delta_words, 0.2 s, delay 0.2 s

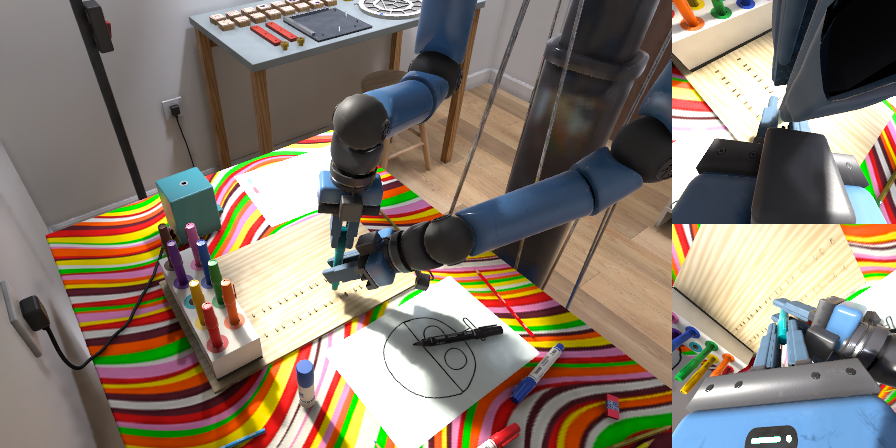R 12 568 589, -10 99 1, 99 10 5, 14. L -1 650 592, -79 56 23, 30 2 96, 19. Base. Camera 711, 0 67 74, 100 0 0

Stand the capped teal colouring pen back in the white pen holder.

R left 4 up 6 away 4 tipnear 7 tipright 7 close 14 L right 3 down 7 tipaway 1 tipright 1 close 19 B500500500
